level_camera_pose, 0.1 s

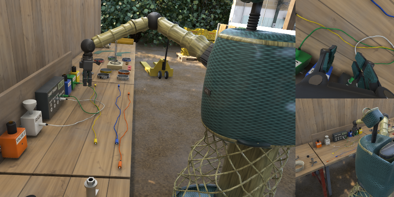R -356 461 1365, -4 100 -1, 32 0 -95, 56. Base. Camera 575, 3 37 93, 100 -9 0
R411615591496600499532500405056 B500500500

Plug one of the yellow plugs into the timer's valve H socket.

R416616576496600497551500414056
